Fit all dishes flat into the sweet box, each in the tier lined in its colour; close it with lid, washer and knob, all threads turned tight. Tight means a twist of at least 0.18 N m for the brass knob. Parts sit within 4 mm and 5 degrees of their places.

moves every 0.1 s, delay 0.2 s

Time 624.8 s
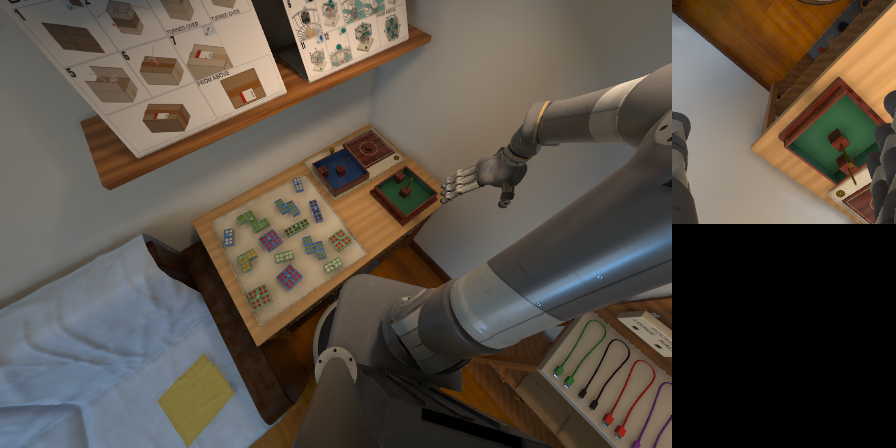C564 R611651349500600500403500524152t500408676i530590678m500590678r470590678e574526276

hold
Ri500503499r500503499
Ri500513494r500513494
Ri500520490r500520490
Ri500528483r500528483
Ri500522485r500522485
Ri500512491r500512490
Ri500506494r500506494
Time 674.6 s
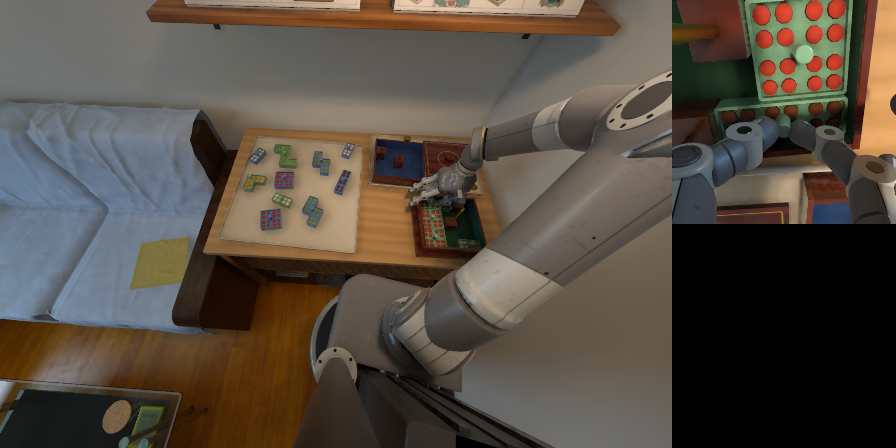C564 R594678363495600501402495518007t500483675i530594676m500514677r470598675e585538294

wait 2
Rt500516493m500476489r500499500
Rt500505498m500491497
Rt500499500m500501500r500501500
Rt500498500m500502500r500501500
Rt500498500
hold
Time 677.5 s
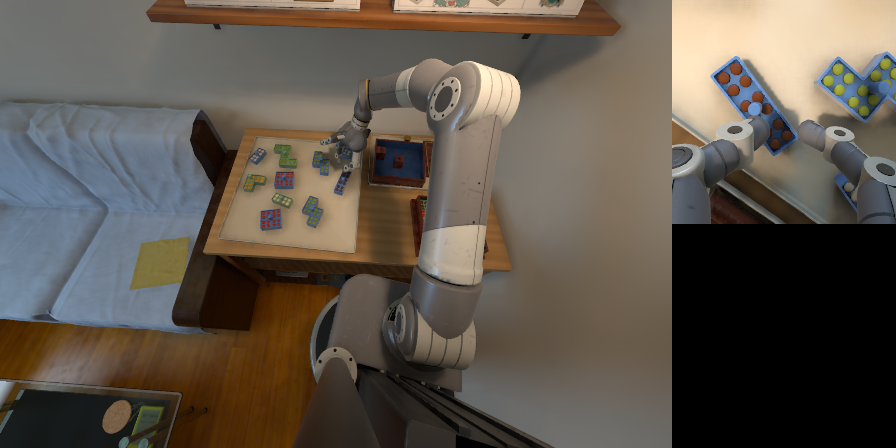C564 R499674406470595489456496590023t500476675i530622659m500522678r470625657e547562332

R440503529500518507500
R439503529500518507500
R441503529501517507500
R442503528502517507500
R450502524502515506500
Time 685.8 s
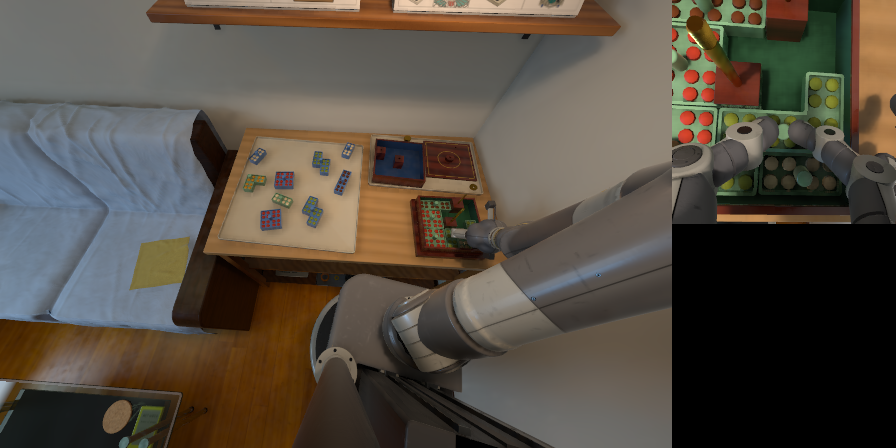C564 R613678330507587550600495495007t500483675i530594677m500514677r470594676e579527271

hold
Rt500511496m500484493
Rt500499500m500499500
Rt500498500m500501500
Rt500497500m500502500
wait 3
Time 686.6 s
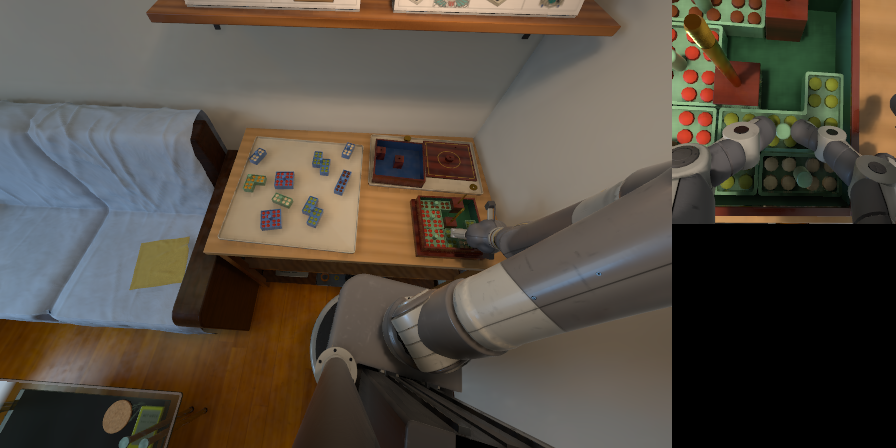C564 R613678330507586550600494495014t500480675i530594677m500517678r470594676e579527271

hold
R500495500t500497500i500510495m500505500r500510495
R500485500t500496500i500517491r500520489
R498474500500499500500i500523486m500505500r500520489
R497467501i500519487r500518488
R492463503500497500500i500512491r500512491
R481461508499492500500t500499500i500508493r500508493
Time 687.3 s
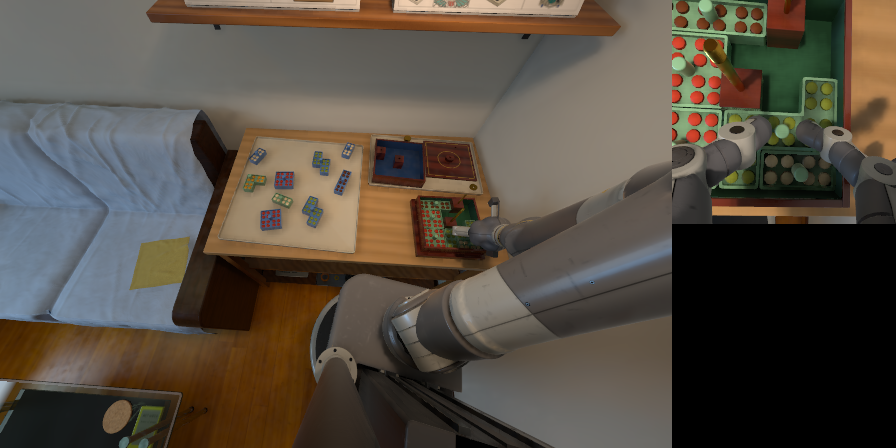C564 R612670330507586550600494495022t500477675i530613666m500521678r470613666e569522265

R467463511498488500500r500505495
R453468516498483501500
R443475520498479501500i500504496r500502498
R438484523497478500500
R436491523497478500500
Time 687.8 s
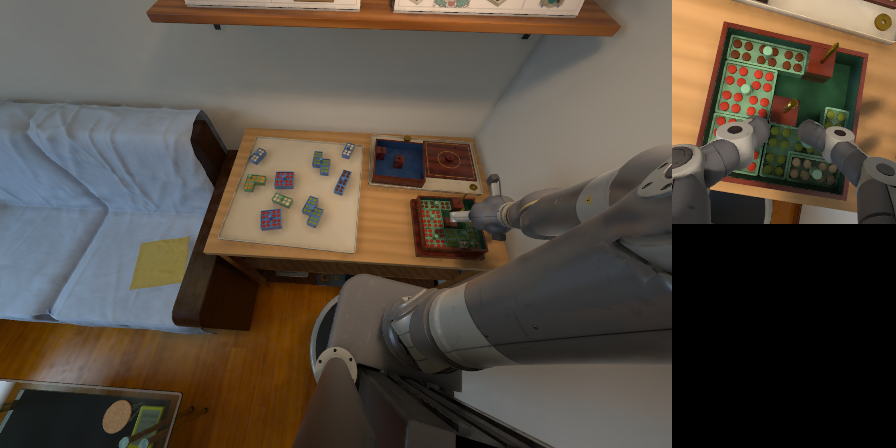C564 R595651336497588548598494517024t500476676i530621660m500522678r470624657e546519255

R435498523498479500500i500503497
R435503523498480500500
R435507524498481500500
R435508524498481500500
R434510523499482500500i500503497
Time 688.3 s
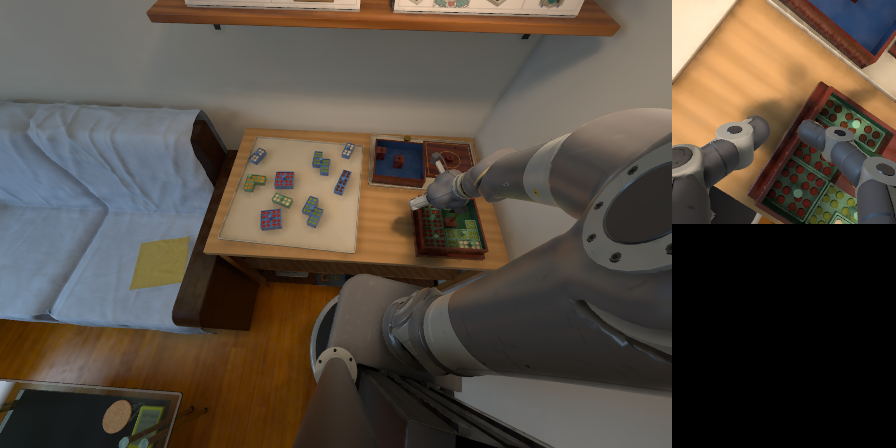C564 R560648348482590539585494553024t500475676i530620661m500522678r470625657e543519256

R434511523499484500500
R433512523498484500500
R434512523499485500500i500503497
R437512522499487499500e510511542
R439512520499488499500i500503497e505513544
